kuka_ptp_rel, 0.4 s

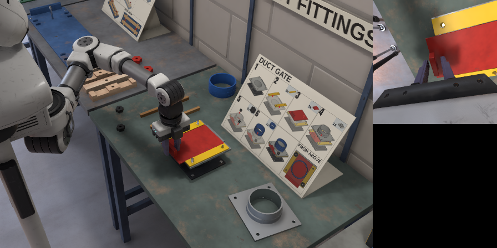R joints -54 97 84 132 81 90 12, 588 -79 86, 0 0 -100, 100 0 0, 30. Torso joints 629. Base. Camera 88 -928 1030, 42 64 -65, 84 -54 1

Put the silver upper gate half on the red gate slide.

PTP_REL {A1 0.12, A2 0.57, A3 -1.18, A4 -0.32, A5 -1.21, A6 0.55, A7 0.05}
